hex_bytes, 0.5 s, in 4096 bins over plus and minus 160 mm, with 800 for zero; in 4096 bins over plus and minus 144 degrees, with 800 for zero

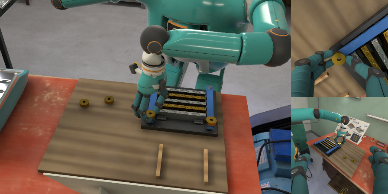R -127 407 1120, 42 32 -85, -83 -23 -50, 126, tips 0 -75 146, 12 74 147, -12 74 147. L 37 662 744, 0 100 1, 74 -1 68, 25, tips 0 21 145, 12 -22 146, -12 -19 147. Base. Camera 725, 2 63 78, 100 -3 0

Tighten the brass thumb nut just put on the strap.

8008008008008008000008008008008008008008008008008447E370D8008007E4B7D8008588018007C98008007837FA800800800
